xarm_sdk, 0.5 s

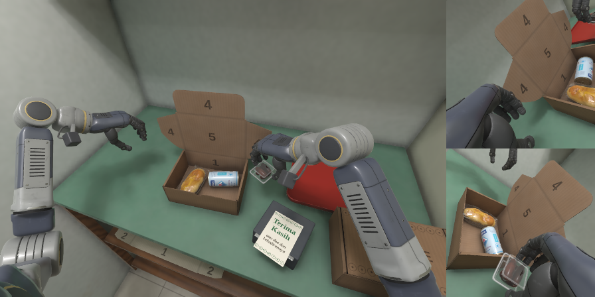R 556 43 975, 14 13 -98, 43 89 18, 47, tips 15 14 125, 21 77 126, 4 77 126, -13 70 121, -27 72 109. L 506 437 1001, 22 -11 -97, -86 44 -25, 36, tips 15 -21 124, 21 -72 126, 4 -72 126, -13 -73 121, -27 -75 109. Base. Camera 180 -17 1411, 65 31 -69, 38 -92 -6
right.set_servo_cartesian([555.7, 42.7, 975.0, 169.4, 4.1, 153.6])
right.set_gripper_position(420)
right.move_thumb(15.0, 14.1, 124.6)
right.move_index(21.5, 76.6, 125.8)
right.move_middle(3.7, 76.5, 125.8)
right.move_ring(-12.8, 70.0, 121.4)
right.move_little(-27.3, 71.9, 109.1)
left.set_servo_cartesian([506.0, 437.0, 1000.7, -165.5, 0.0, -117.1])
left.set_gripper_position(318)
left.move_thumb(15.4, -21.4, 124.3)
left.move_index(20.6, -72.3, 125.7)
left.move_middle(4.0, -72.3, 125.6)
left.move_ring(-12.7, -73.0, 121.4)
left.move_little(-27.4, -75.0, 109.2)
base.move(0.0, 0.0, 0.0)

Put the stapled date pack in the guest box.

right.set_servo_cartesian([525.4, 156.3, 959.9, 168.9, 6.2, 179.3])
right.set_gripper_position(288)
right.move_thumb(15.0, 20.1, 124.4)
right.move_index(21.4, 73.5, 125.5)
right.move_middle(3.7, 73.8, 125.3)
right.move_ring(-12.8, 69.9, 121.4)
right.move_little(-27.3, 71.7, 109.1)
left.set_servo_cartesian([506.2, 437.3, 1000.5, -165.5, 0.0, -117.1])
left.set_gripper_position(321)
left.move_thumb(15.3, -21.5, 124.3)
left.move_index(20.6, -72.5, 125.7)
left.move_middle(4.1, -72.3, 125.6)
left.move_ring(-12.6, -72.2, 121.3)
left.move_little(-27.5, -74.3, 109.1)
